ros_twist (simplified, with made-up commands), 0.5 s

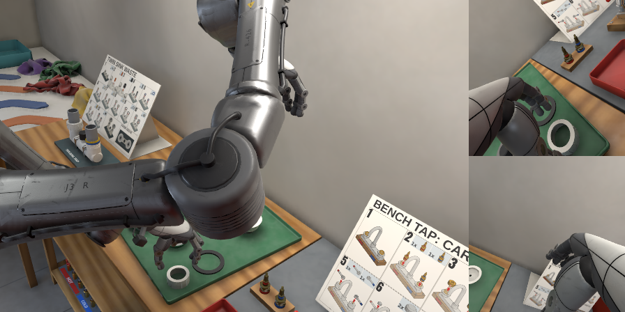R 668 -143 489, 0 0 -100, 100 0 0, 104, tips 9 -10 133, 25 112 135, 7 113 135, -11 113 131. L 505 -58 71, -1 0 -100, -100 5 1, 66, tips 12 -10 134, 26 -92 136, 7 -92 135, -10 -43 71. Base. Camera 239 -785 843, 42 75 -51, 88 -46 5

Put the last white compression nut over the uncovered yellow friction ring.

right_twist: {linear: {x: 0.000, y: 0.000, z: 0.000}, angular: {x: 0.00, y: 0.00, z: 0.00}}
right_gripper: {position: 0.104}
right_thumb: {thumb_x: 0.000, thumb_y: 0.000, thumb_z: 0.000}
right_index: {index_x: 0.000, index_y: 0.000, index_z: 0.000}
right_middle: {middle_x: 0.000, middle_y: 0.000, middle_z: 0.000}
right_ring: {ring_x: 0.000, ring_y: 0.000, ring_z: 0.000}
left_twist: {linear: {x: 0.002, y: -0.003, z: -0.071}, angular: {x: 0.00, y: 0.00, z: 0.00}}
left_gripper: {position: 0.067}
left_thumb: {thumb_x: 0.000, thumb_y: 0.000, thumb_z: 0.000}
left_index: {index_x: 0.000, index_y: 0.000, index_z: 0.000}
left_middle: {middle_x: 0.000, middle_y: 0.000, middle_z: 0.000}
left_ring: {ring_x: 0.000, ring_y: 0.000, ring_z: 0.000}
cmd_vel: {linear: {x: 0.000, y: 0.000}, angular: {z: 0.000}}
